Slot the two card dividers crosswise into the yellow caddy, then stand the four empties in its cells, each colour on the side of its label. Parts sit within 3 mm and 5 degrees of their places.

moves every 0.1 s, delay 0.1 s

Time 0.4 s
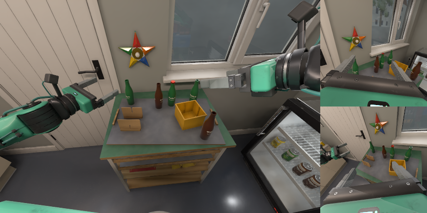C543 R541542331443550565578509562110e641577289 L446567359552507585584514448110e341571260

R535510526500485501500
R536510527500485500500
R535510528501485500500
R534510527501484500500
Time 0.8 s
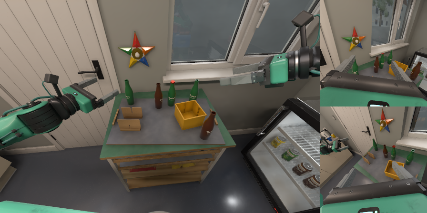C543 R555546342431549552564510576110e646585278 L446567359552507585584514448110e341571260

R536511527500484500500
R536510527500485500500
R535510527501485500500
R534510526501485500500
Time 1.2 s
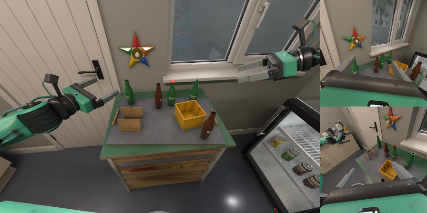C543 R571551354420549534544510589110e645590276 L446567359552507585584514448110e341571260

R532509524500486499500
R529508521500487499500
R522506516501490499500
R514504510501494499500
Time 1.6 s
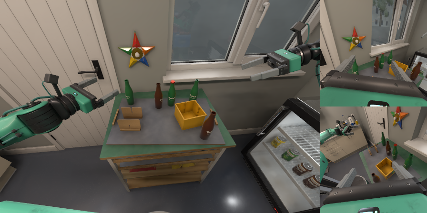C543 R586556365414549515523509597110e639588285 L446567359552507585584514448110e341571260

R507501504500497500500
R503499500
hold
hold
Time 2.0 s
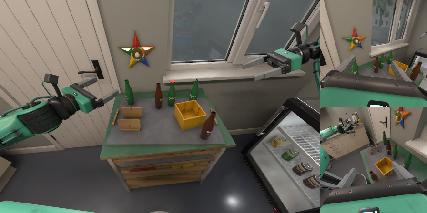C543 R588556367413548513520509598110e639587287 L446567359552507585584514448110e341571260

hold
hold
hold
R500498498
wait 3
L500499499
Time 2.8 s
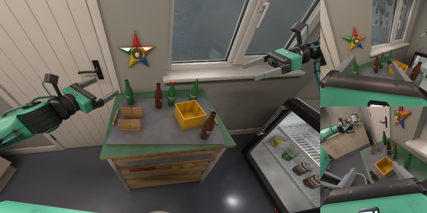C543 R588556367414549513520509597110e639587287 L446567359552507585584514448110e341571260

L500496501502501499500
L500492504504502498500
L500489508505503496500e502506505
L501485511507505495500e502506507
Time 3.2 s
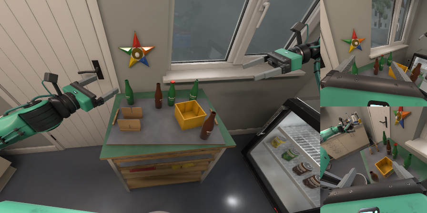C543 R588556367414549513520509597110e639587287 L446564361554502584583514447110e341573261

L502482512508507495500e504510509
L503480513510509496500e505513511
Re497502503 L504481513511511496500e506514514
L506484513510513498500
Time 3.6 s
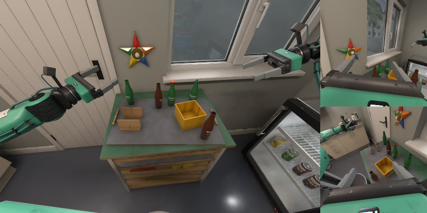C543 R588556367414549513520509597110e638587287 L448556368565485575576517437110e343578266

L508488513509515500500
L511493512509516503500e511513524
L512502511507517506500e512513525
L513511511504518510500e513509528
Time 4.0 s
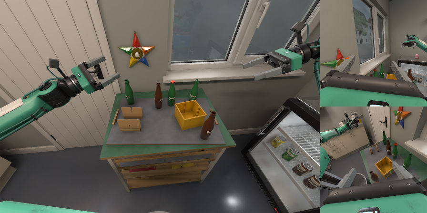C543 R588556367414549513520510597110e638588287 L453554374581481555558528424110e347583275

L513518512502518514500e514506530
L512525512499517517500e515502531
L509532513496516520500e516498532
L504537515493514524500e517495533
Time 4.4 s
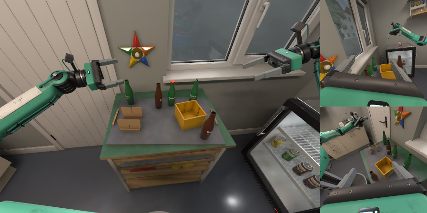C543 R588556367414549513520510597110e638588287 L458565380595504531527538411110e354584288

L498539516491511526500e518492533
L492539517490508527500e518489532
L485536516489505528500e517485530
L479531515488503528500e517485527
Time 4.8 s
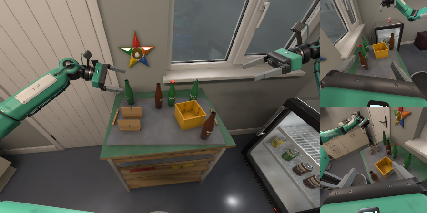C543 R588556367414549513520510597110e638588287 L456581387590540515503530405110e359581298

L475525514488500527500e517485525
L474519513489498525500
L473513511490497522500
L475508508492496519500
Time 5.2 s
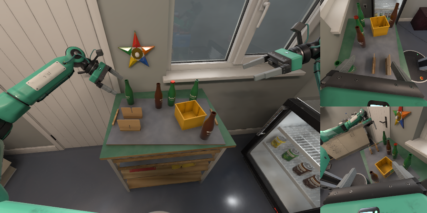C543 R588556366414549513520510597110e638588287 L443592394565576504495510401110e367572310

L478504505493496517500
L482501503495496513500
L488500502497497509500
L493500501
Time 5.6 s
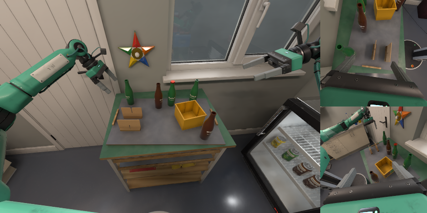C543 R588556366414549513520509597110e638588287 L435593396548587500499501400110e370567314

L498499499499500501500
hold
L500499499
hold
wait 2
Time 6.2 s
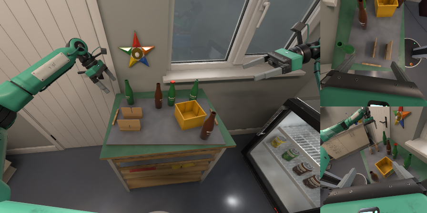C543 R588556366414549513520510597110e638588287 L435593397548588499499500400110e370567314

L500498498
L500498497
hold
hold
L505509498501500500488
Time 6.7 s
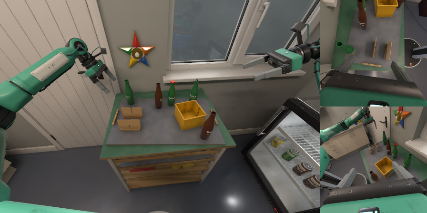C543 R588556366414549513520509597110e638588287 L435593396548588499499500400110e370567314

L511520498500500500465
L517532497
L521539497500500500474
L523543496
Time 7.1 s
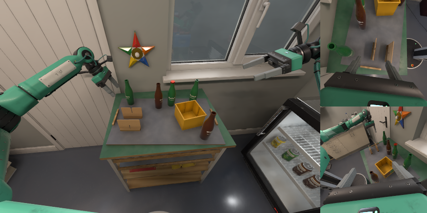C543 R588556366414549513520510597110e638588287 L442607395547588499499499400054e371572314

L523543495501500500476
L522542495
L520541496500500500493
L516537497
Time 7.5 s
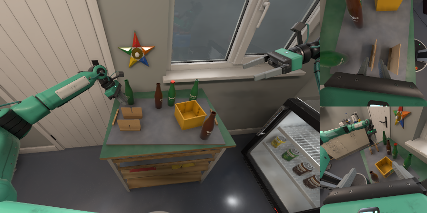C543 R588556366414549513520509597110e638588287 L452626394547588499499500400024e375581315

L509530499
L504522499
L501514498
L500506499
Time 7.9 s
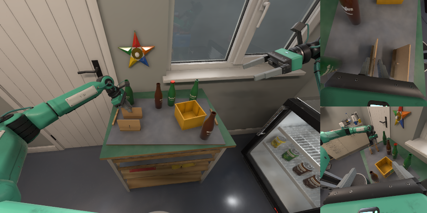C543 R588556366414549513520510597110e638588287 L454637393547588499499500400024e377585315

hold
hold
L500499499500500500476
hold
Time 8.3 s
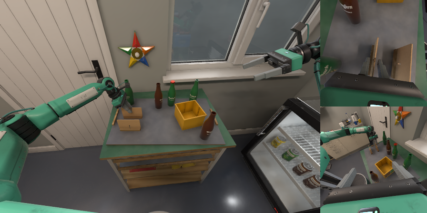C543 R588556366414549513520510597110e638588287 L455637394547588499499500400010e377586315

hold
hold
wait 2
L500485499
L502472499500498500500
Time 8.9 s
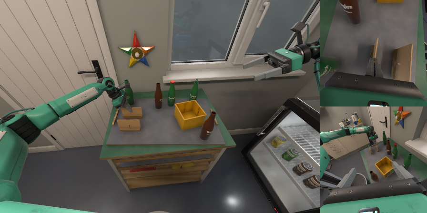C543 R588556366414549513520510597110e638588287 L455637394547588499499499400002e377586315

L513468498501492500500
L525469497500486500500
L532474498500483500500
L533481498500482500500
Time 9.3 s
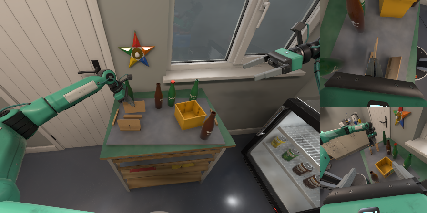C543 R588556366414549513520509598110e638588287 L462623393547588507514500401002e377581317

L533486498500481500500
L532488497501481500500
L532488497501482499500
L532489497500482499500
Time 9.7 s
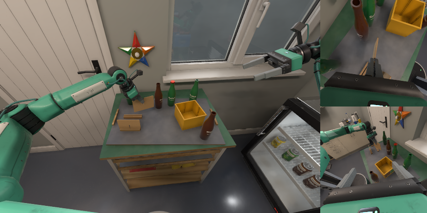C543 R588556366414549513520510597110e638588287 L477617393543588520541501409002e381579321

L531490498500481500500
L531491498500481500500
L531491497500481500500
L531492497501481500500
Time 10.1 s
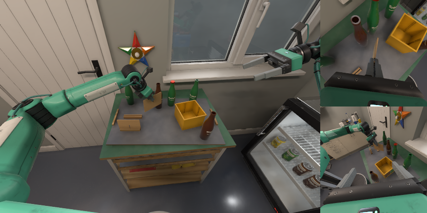C543 R588556366414549513520510597110e638588287 L493613392535588532568500427002e393578328

L530492497501482500500
L530492497500482500500
L530492497500481500500
L531492497501481500500
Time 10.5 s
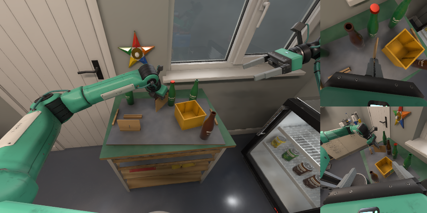C543 R588556366414549513520510597110e638588287 L507610391524588541586500449002e407576335

L530492497501482500500
L529493496500481500500
L529494496500481500500
L529494496501482500500
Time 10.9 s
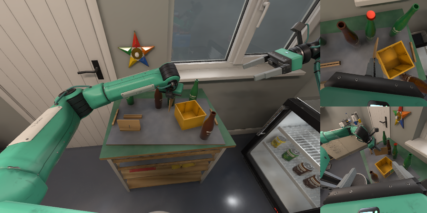C543 R588556366414549513520510597110e638588287 L519607390512588546596501472002e421575339

L530494496501482500500
L529495496500482499500
L530495496500482499500
L529496496500482500500
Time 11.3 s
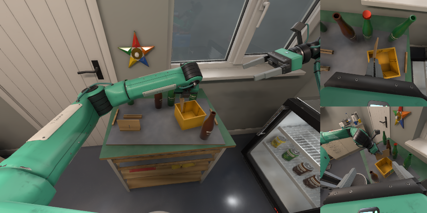C543 R588556366414549513520510597110e638588287 L534605388498588547600500504002e446572340

L527499496501483500500
L524503496501485500500
L516507496500490500500
L507508498500495500500
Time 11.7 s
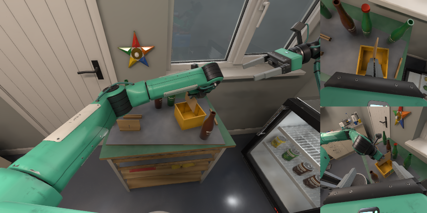C543 R588556366414548513520510597110e637588287 L545607387487588546597501526002e462571338

L501505499
hold
L499499499500500499500
hold
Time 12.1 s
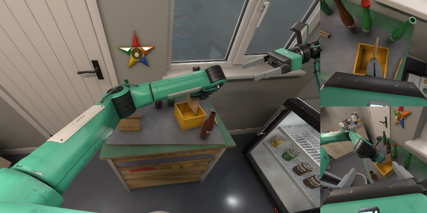C543 R588556366414549513520509598110e638588287 L545609387487588546596501527002e463572337

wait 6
L498499499
hold
L498499499
hold
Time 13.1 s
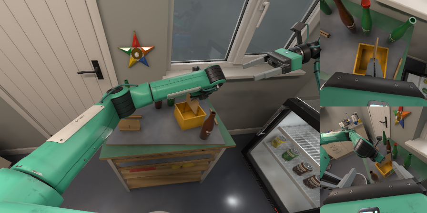C543 R588556366414549513520510597110e638588287 L545609387487588545596500527002e463572337

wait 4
L498503498
L498508496
L498510497500500499500
L499510498
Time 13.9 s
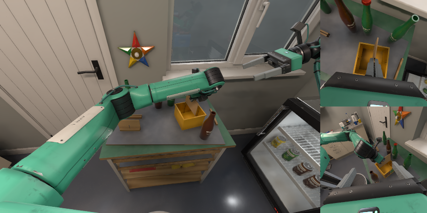C543 R588556366414549513520510597110e638588287 L545612386487588546596500527002e462574337

L499508499
L499506499
L499503499
hold
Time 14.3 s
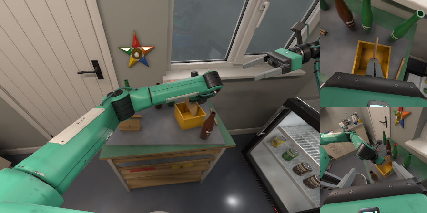C543 R588556366414549513520510597110e638588287 L545615386487588545596500527002e462576337

hold
hold
L499508499
L499519499
L499528499
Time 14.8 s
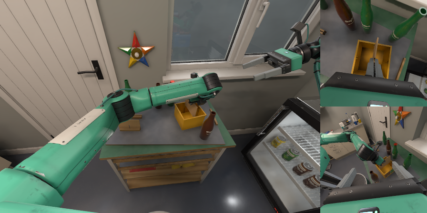C543 R588556366414549513520509597110e638588287 L545619386487588545596500527002e462578336

L499532499
L499531499
L499527499
L499519499
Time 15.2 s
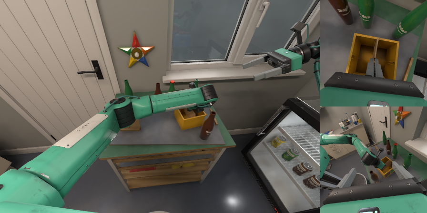C543 R588556366414549513520510597110e638588287 L545632386487588545596500527002e462583335

L499511499500500500514
L498504499
hold
hold
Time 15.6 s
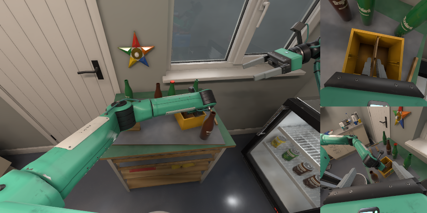C543 R588556366414549513520510597110e638588287 L545636386487588545596500527016e462586334

hold
hold
L500487496
L500475492500501500500
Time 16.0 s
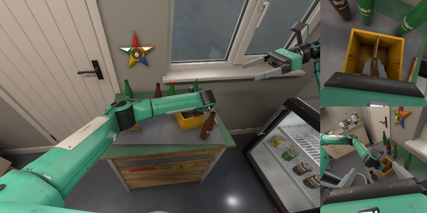C543 R588556366414549513520510597110e638588287 L545636386487588545596500527016e462586334

L493467490501504500500
L484468489501508500500
L475477491502513500500
L469488494503516501500
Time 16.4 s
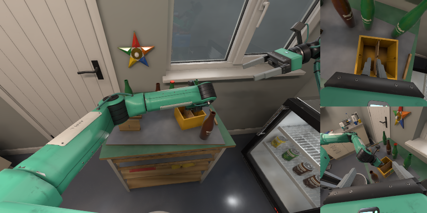C543 R588556366413548513520510597110e637588287 L541623382492587548598499518016e456581337

L465494495503517501500
L466496495503518500503
L466497495503518500500
L466497495503517500500
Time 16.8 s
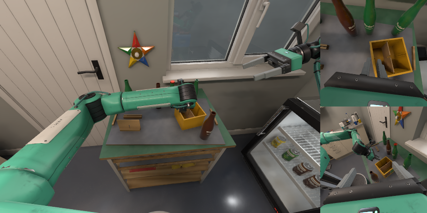C543 R588556366414548513520510597110e638588287 L525620380506584554599500488019e428580339

L467498495503517499500
L467499495502518499500
L466499495502518499500
L466498495503517499500
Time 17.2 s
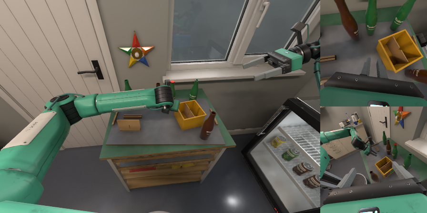C543 R588556366414548513520510597110e638588287 L512620379520582554594500465019e411580335

L466498495503517498500
L467499495503517498500
L467499495502517498500
L467499494502517498503
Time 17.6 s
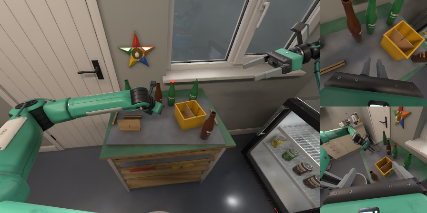C543 R588556366414548513520510597110e638588287 L496619377538578549579500439019e385578324

L467499495502518497500e459489473
L467499494502518497500
L466499494502517498500
L466500493502518498500
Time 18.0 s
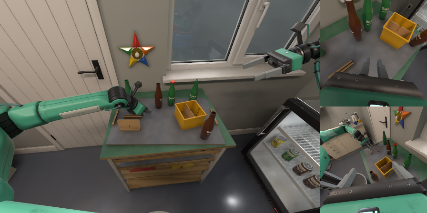C543 R588556366414549513520510597110e638588287 L483619375551576541562500422022e372575315

L467500494502518497500
L467499494501518497500
L467499493501518497500
L467499493501518497500
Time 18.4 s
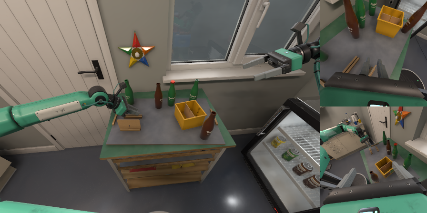C543 R588556367414549513520510597110e638588287 L466619372565572525536500407022e358572299

L467499493501517497500
L467498493501517496500
L469498493501517496500
L473499493500515497500
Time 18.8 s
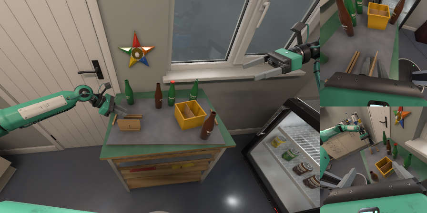C543 R588556367414549513520509597110e638588287 L453619370572568510514500401022e354573293

L480499495500511498500
L489499497500507499500
L495499498
hold
